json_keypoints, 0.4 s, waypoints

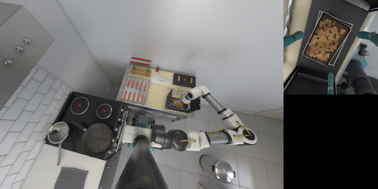R 365 -355 80, 0 0 -100, -97 24 0, 136, tips 0 -75 199, 64 37 200, -64 37 199. Camera 42 -3 1045, 36 6 -93, 14 -99 -1
{"arm": {"points": [364.5, -355.0, 199.6, 440.2, -373.6, 79.6, 288.9, -336.9, 79.5], "thumb": [0.0, -74.9, 199.4], "index": [63.9, 36.9, 199.7], "middle": [-64.3, 36.9, 199.3]}}

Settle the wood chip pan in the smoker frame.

{"arm": {"points": [364.2, -355.4, 185.9, 440.6, -374.1, 66.1, 288.4, -337.0, 65.7], "thumb": [0.0, -75.2, 199.4], "index": [64.0, 37.4, 199.6], "middle": [-64.0, 37.3, 199.2]}}
